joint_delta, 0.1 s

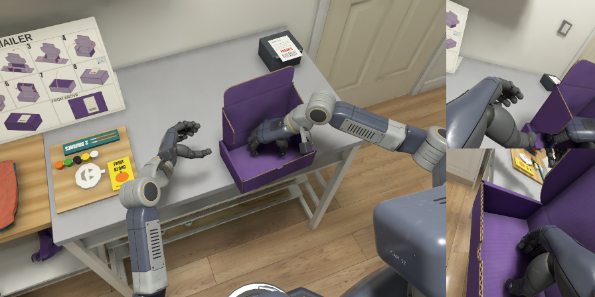R joints 31 69 -78 82 77 -62 -16, 541 -34 826, 0 0 -100, 48 88 0, 58, tips 15 10 125, 21 83 125, 4 83 125, -12 84 122, -27 85 109. L joints 60 46 -58 96 81 -54 31, 566 159 958, 13 -87 -47, -99 -9 -12, 63, tips 15 -8 124, 21 -85 125, 4 -85 125, -13 -86 121, -27 -88 109. Torso joints 477. Base. Camera 36 271 1715, 53 -17 -83, -34 -94 -2

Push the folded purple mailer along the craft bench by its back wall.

R463512519418527504449499t500500500i500500500m500500500r500500500 L507554504486528448413499t500499500i500499500m500500500r500500500l500500499 B500500500
